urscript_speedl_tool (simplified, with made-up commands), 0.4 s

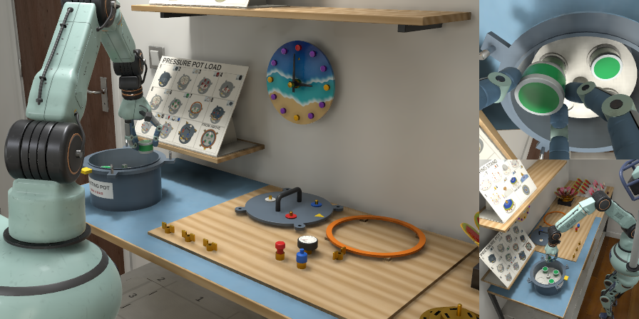R -303 469 1698, 4 99 17, -100 5 -8, 34, tips 0 -47 146, 12 7 149, -12 7 148. Base. Camera 658, 0 29 96, 100 0 0

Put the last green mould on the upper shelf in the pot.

speedl(in_tool([-0.173, 0.127, 0.052, -0.03, -0.10, -0.59]), a=5)
rq_move(222)
set_thumb([0.000, 0.000, 0.000])
set_index([0.000, 0.000, 0.000])
set_middle([0.000, 0.000, 0.000])
set_base([0.000, 0.000, 0.000])
